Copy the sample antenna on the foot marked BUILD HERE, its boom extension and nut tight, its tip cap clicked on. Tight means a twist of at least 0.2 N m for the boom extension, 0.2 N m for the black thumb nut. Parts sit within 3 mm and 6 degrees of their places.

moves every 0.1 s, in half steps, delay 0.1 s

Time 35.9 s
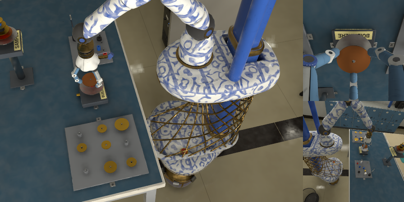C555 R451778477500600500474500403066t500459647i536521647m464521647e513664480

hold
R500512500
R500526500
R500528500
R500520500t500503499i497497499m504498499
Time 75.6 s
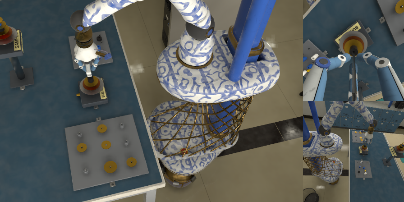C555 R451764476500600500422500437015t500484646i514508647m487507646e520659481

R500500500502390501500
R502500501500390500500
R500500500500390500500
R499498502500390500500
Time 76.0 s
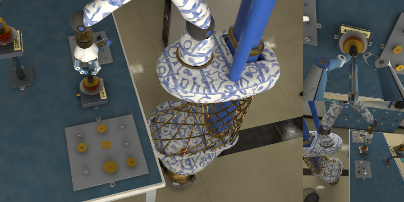C555 R451764476500600500495500400015t500484646i514508647m487507646e519658486

R499498502502390501500e496498516
R500500500502390501500
R501500498500390500500t500504500i495497499m504498500
R500500500500390500500
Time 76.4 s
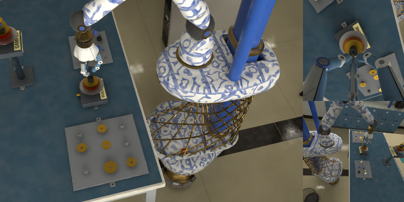C555 R451764476500600500578500437015t500484646i514508647m487507646e518658490

R501500503500406500500t500504500i495497500m504498500
R500500500500434500500t500504500i496498500m504498500
R500498500500464500500t500504500i496498500m504498500
Rt500499500i495497500m503499500
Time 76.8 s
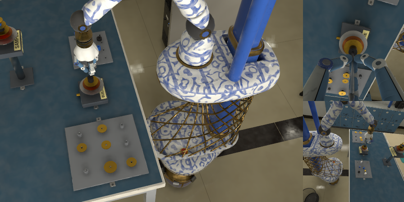C555 R451764476500600500600500501005t500489647i508505647m491505647e517657495

Rt500502498i497498498m504498497
Rt500507496i493495494m509495494
Rt500509496i491495494m510494494
R500500500500524500500
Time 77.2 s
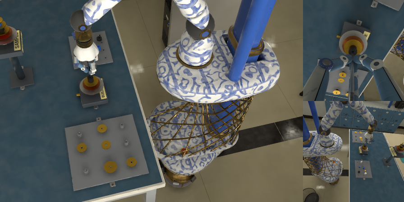C555 R451764477500600500600500506002t500489646i507504646m492504647e517657495

R500498500500570500500i492495495
R500498500500600500500e508500477
R500500500500610500500t500508496i490495494m510492493
R500500500500610500500t500509495i488495492m511490492
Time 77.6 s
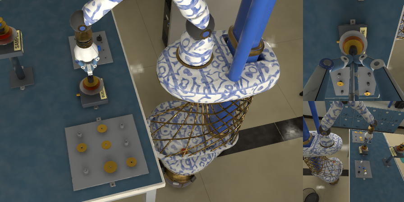C555 R451764476500600500593500463001t500490646i507503646m493506647e517658492

R499498502498610499500t500510495i487494492m511489492
R499498502500610500500i487495492
R499498502500612500500i487496492m510487491e507504473
R500498500500612500500i486497492m509485491
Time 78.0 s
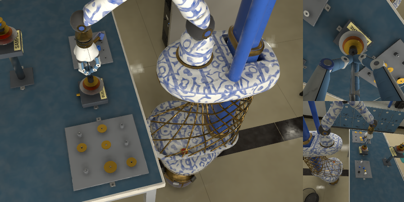C555 R451764476500600500535500406000t500491646i507501646m495507646e518658488

R500498500500610500500
R499498502500612500500i486499493m507484492
R498498504500612500500
R498498504498612499500i486501493m506482491
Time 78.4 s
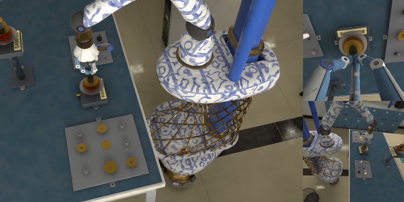C555 R451764476500600500454500411000t500492646i506500645m496508646e520659483

R498498504498610499500e506508470
R500498504500610500500
R500498504500610500500
R500498504500612500500t501509495i486502494m506482492
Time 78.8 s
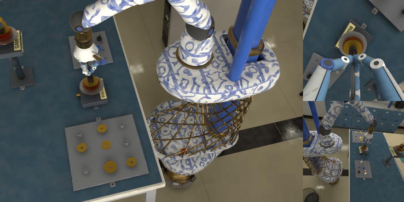C555 R451764476500600500403500475000t500492646i506501645m496508646e521661477

R502498505500612500500
R503498503500612500500e508514466
R503498503498610499500t501509495i485502493
R503498503498610499500
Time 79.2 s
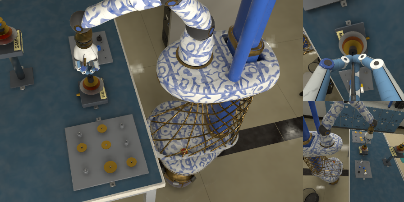C555 R450764476500600500417500556000t500492646i507502646m496508646e522663470

R506498502500610500500e506520461
R506500502501610498500
R504500500498610499500
R503500499498612499500t501511494i491489492m507486492e506528461
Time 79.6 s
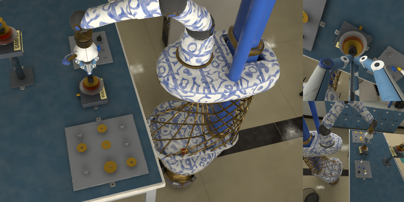C555 R450764477500600500475500597001t500490646i503506645m495506646e523667462

R500500500500612500500t501510494i500488497m510495494
R500500500500610500500t500510495m514501494
R500500500498610499500
R497500501498594499500t500505498i499496499m507500497e498532469
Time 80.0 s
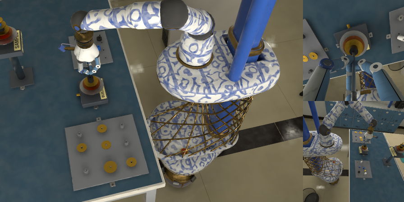C555 R451764476500600500564500577001t500491646i496506642m492497645e524673454

R497500501501564498500t500500499i502500500m499500500
R499500502501536498500t500497500i505501501m497503500
R498502504500514500500t500496500i506501501m496503501
Rt500496500i506500501m496503500
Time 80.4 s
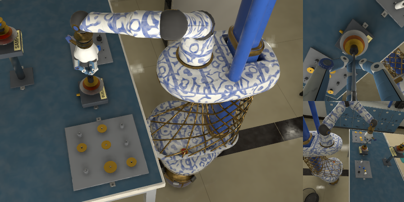C555 R451764476500600500594500535002t500490646i498508642m491498645e524678450

Rt500497500i506500501m496503500
Rt500499500i505500500
R500498500500476500500
R502498501500432500500
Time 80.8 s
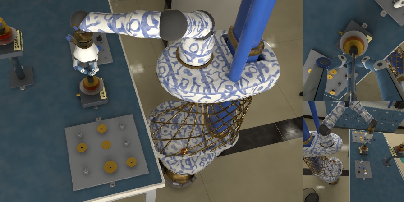C555 R451764477500600500594500534009t500486646i504510643m487501645e524678450

R502500501502400501500i500499500
R500500500502390501500i501499501m500501501
R500500500500390500500t500499500i504499502m500503501e497472533
R499498502500390500500i504499502m500504501
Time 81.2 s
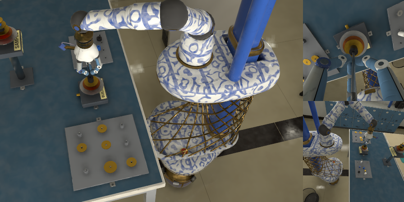C555 R451764477500600500562500578010t500486646i506509643m486502645e524672456

R500498500502390501500i504499502
R500498500502388501500i504500502m500503501
R500500500500390500500i503500501
R500500500500390500500e495482533
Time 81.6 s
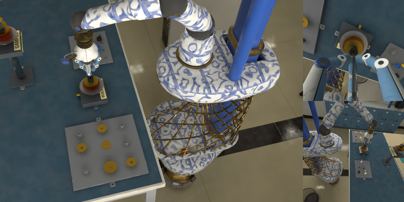C555 R451764476500600500483500599012t500485646i510508646m487506646e523666464

R500500500500390500500
R502500501502390501500i501500500
R499498502502390501500
R500498500501390498500
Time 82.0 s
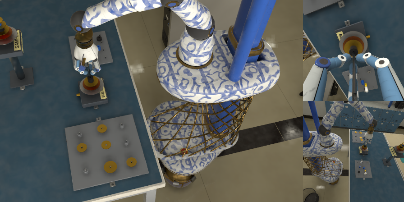C555 R451764476500600500411500545014t500485646i513508646m487507647e522662471

R500500500501390498500
R500500500500390500500e496492524
R502500501500390500500
R500500500500390500500
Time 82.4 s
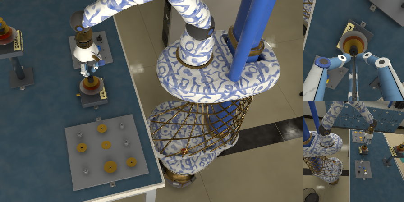C555 R451764477500600500407500464015t500485646i513508646m487507647e521660478

R499500502500390500500
R500500500502390501500
R500498500502390501500
R500498500500388500500e497496518
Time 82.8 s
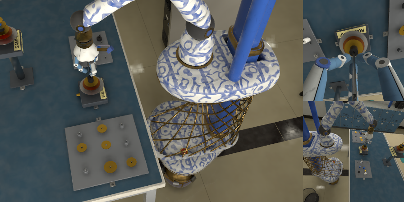C555 R451764477500600500455500411015t500485646i513508646m487507647e519659484

R500500500500388500500
R500500500500390500500
R502500501500390500500
R500500500500390500500
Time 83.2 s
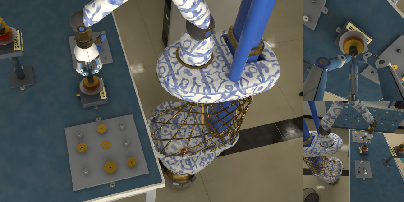C555 R451764476500600500546500411015t500485646i513508646m487507647e518658488

R500500500500390500500t500504501i496498501m505498500
R500500500500390500500
R500498500499406502500t500504500i496497500m505497500
R500498500499436502500t500506500i494496500m505497500e500498504
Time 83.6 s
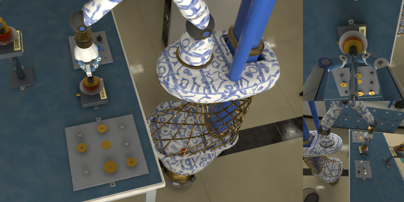C555 R451764476501600500597499475009t500488647i511507647m490506647e517658493

R500498500500466500500m505497500
R500500500502486501500t500500499i495497499m501499499
Rt500505497i494497496m506496496
Rt500509494i490494492m512493492
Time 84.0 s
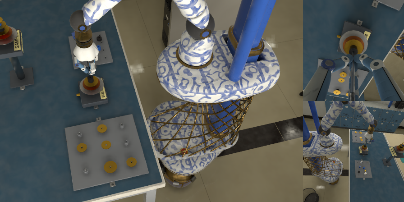C555 R451764476500600500600500507003t500490648i507504648m492505648e517657494

R500500500t500509495i491494493
R500498500498526499500t500508496
R500498500498570499500m510494494
R500498500500600500500t500508496i490494494m511493493
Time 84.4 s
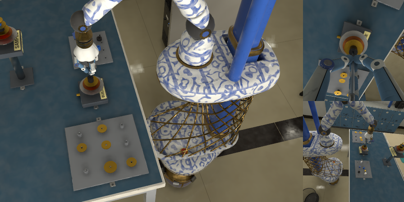C555 R451764476500600500600500504001t500491646i507504646m493504647e517657494

R500498500500608500500t500509495i489494493m512492492
R500498500500610500500t500510495i487494492m512490492
R502498501498612499500t500511494i485495491m512489491
R502498501498612499500m511488491
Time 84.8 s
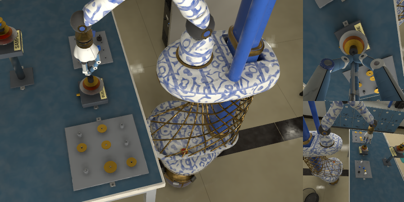C555 R451764476500600500570500429001t500491646i508502646m494506646e518658490

R499498502501610498500i485496492e505504472
R500498500501610498500i485497492m510487491
R500498500500612500500
R501498503500612500500t500510495m509485492
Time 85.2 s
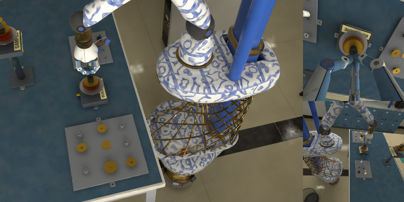C555 R451764476500600500494500400000t500491646i508501646m495507646e519658485

R500498500500610500500
R499498502498610499500i484499492m508483491e507508473
R499498502498612499500
R501498503500610500500
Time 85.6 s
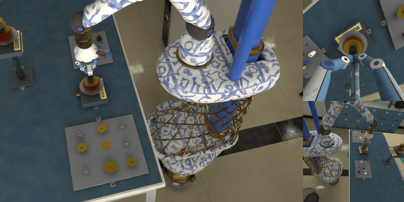C555 R451764476500600500421500438000t500492646i507501646m495507646e520660480

R501498503500610500500
R501498503500610500500i484500492m508482490
R501498503500612500500e507512464
R502498501500612500500
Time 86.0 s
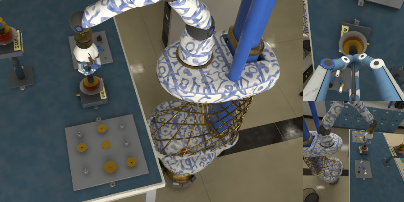C555 R450764476500600500401500516000t500492646i507502646m495507646e521662474

R502498501500610500500
R504498502498610499500t501510494i484501492
R504498502498610499500e507522464
R502498501500610500500
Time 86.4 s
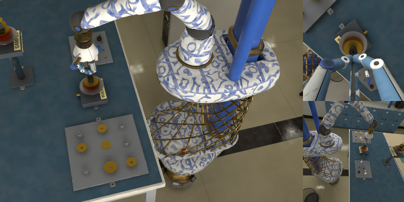C555 R450764476500600500438500578000t500491646i507502646m494506646e522665467

R503498499500610500500
R503498499498610499500
R501500498498610499500t501511494i492493494m510485491
R500500500500612500500t500510495i502492499m514500494e503534458
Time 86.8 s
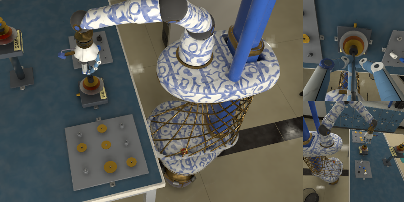C555 R451764476500600500526500596001t500492646i496508642m493496644e524670459

R500500500500610500500i499489497
R500500500500594500500t500509496i498495498m510498495
R499500502500564500500t500503498i504499501m504502498
R499500502500536500500t500496500i512503504m496506501
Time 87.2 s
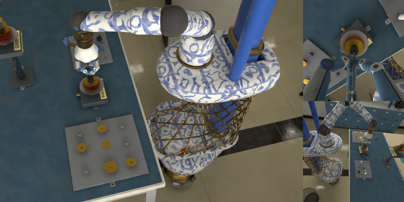C555 R451764476500600500583500555000t500491646i496507642m493498645e524676451

Rt500494500i514504504m494507501
Ri515504504m495507501
Ri513498502m497505501
Ri506497501
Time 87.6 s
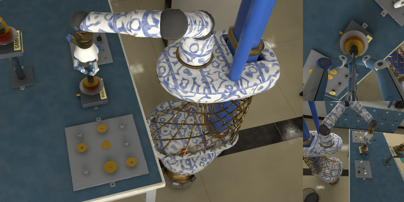C555 R451764476499600500594501534012t500486646i509511646m487504646e524678450

R502500501501476498500i501497500
R499500502501432498500m500501500
R499500502500400500500e499474528
R500500500500390500500
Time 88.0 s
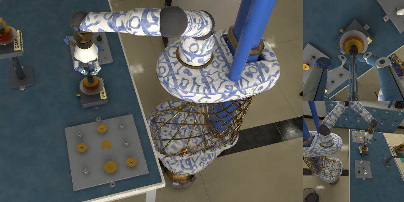C555 R451764477500600500583499555015t500485647i514508647m486507646e524676452

R501500498500390500500
R500498500500388500500
R501498503502390501500
R500498500502390501500e497476533
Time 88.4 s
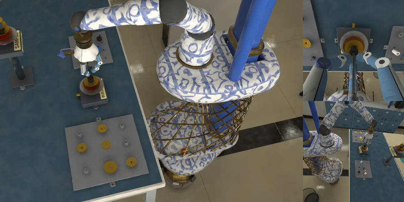C555 R451764476500600500515500599015t500485647i514508647m486507646e523669460

R500500500500390500500
R499500502500390500500
R499500502500390500500e495484533
R500498500500390500500
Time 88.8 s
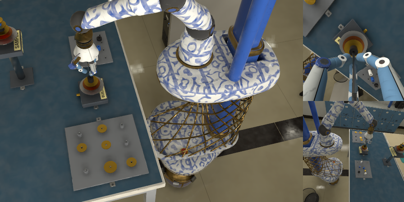C555 R451764477500600500437500577015t500485647i514508647m486508646e522664468

R500498500500390500500
R502500501500390500500
R500500500500390500500
R500500500502390501500e494492524
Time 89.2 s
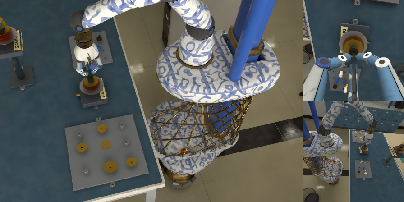C555 R451764477500600500401500515015t500485647i514508647m486508646e521661475

R500500500502390501500
R500500500500390500500
R499500502500390500500
R502500501500390500500
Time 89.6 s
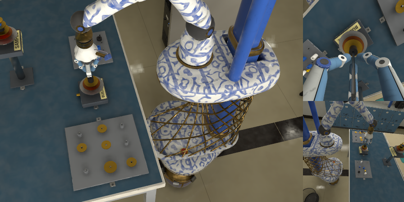C555 R451764476500600500430500429015t500485647i514508647m486508646e520659481

R503498499502390501500e497496518
R500498500502390501500
R500500500500390500500
R499500502500390500500
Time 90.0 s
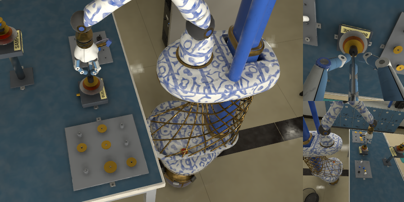C555 R451764476500600500506500400015t500485647i514508647m486508646e519658486

R499500502502388501500
R500500500502390501500
R500500500500390500500t500505500i496498500m504498500e496500516
R500500500500390500500
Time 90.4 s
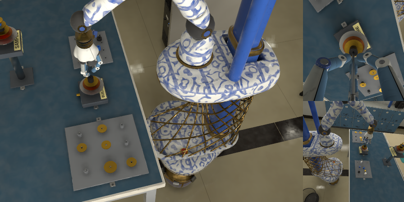C555 R451764477500600500578500437015t500485647i514508647m486508646e517658491

R501498498500406500500t500505500i495497500m504498500
R500498500500436500500t500505500i495497500m504498500
R500500500500466500500t500500499i495497500m504498500
R502500501500486500500t500499500i495497500m502499500
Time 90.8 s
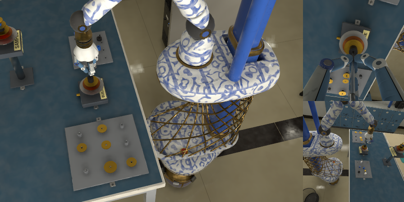C555 R450764477500600500600500500005t500490647i509505647m490505647e517658494

R502500501t500505498i496498498m503498498
Rt500510496i492496494m508495494
Rt500513494i489494492m512493492
R500500500500526500500t500509495i492495494m509494494
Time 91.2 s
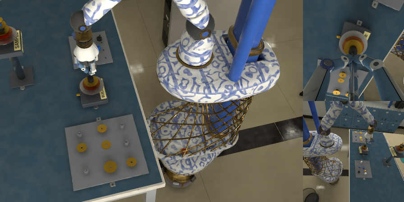C555 R451764477500600500600500507002t500490647i507504647m492505647e516658495

R500498500500570500500
R500498500500600500500t500509495i491495494m509493494
R500498500500608500500t500510495i489494493m510492493
R500498500500610500500t500511495i488494493m511490493e508502475
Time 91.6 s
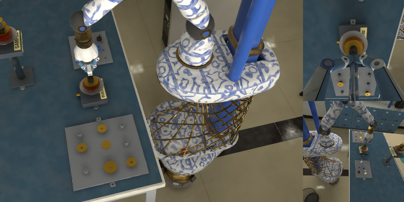C555 R451764476500600500593500463001t500491646i507503646m493506646e517658493

R500498500498612499500t500511494i486495492m511489492
R500498500498612499500m510488492
R500498500500610500500m509488492
R500498500500610500500m508487492
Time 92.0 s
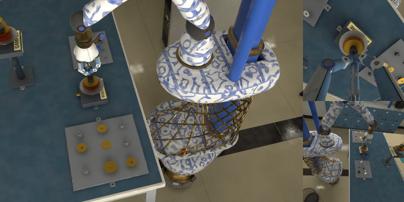C555 R451764476500600500535500406001t500492646i508502646m494507646e518658488

R500498500500612500500i485497492e507504473
R500498500500610500500i484498492m508486493
R500498500500610500500
R499498502498610499500m507485493
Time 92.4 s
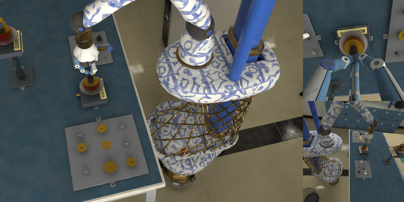C555 R451764476500600500463500407001t500492646i508501646m494507646e520659483

R499498502498610499500e505508472
R499498502500610500500i484498492m507484492
R502498501500612500500
R501498503500610500500
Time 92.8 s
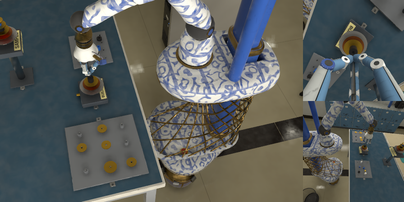C555 R450764476500600500403500475000t500492646i507502646m494506646e521661477

R501498503498610499500
R502498501498610499500t501511494i484499491m507484491e507514464
R502498501500612500500
R502498501500612500500
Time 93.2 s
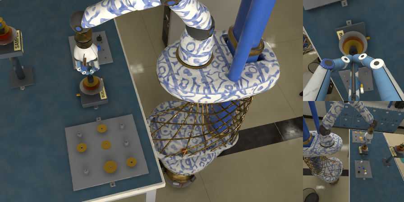C555 R450765476500600499417500555000t500492646i507502646m494506646e522663470

R504498502500610500500
R504498502500610500500
R502498501498610499500e506526461
R502498501498610499500
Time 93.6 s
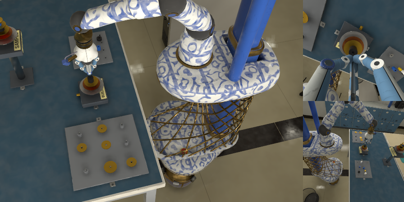C555 R450765477500600500486500599001t500492646i507503646m493505646e523667463

R502498501500610500500i483498492m511492493
R506498502500612500500i485497492m513502495
R506498501498610499500e503532462
R506498501499594497500t500505498i492499496m507500497
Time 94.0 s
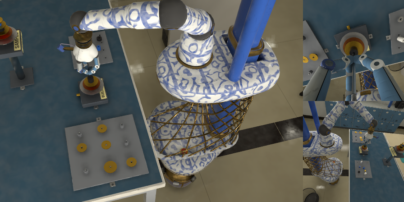C555 R450764477499600500564500577000t500493646i506503646m491496644e524673455

R506498501499564497500t500499501i499501500m499498500
R506498501500536500500t500498500i500502499m499499499
R506500501500514500500t500498499i500503499m499500499
Rt500498499i500503499m499501499
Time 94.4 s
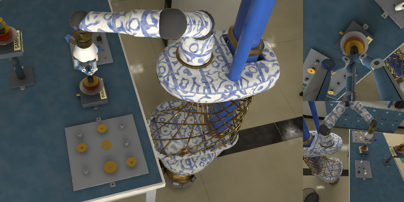C555 R450764477499600500594501535004t500492647i509502647m489496645e524678450

Rt500498499i501502499
Rt500496500i504503500m498505501
Rt500496501m498505502
R500492500501492498500t500494501i505504501m497509502
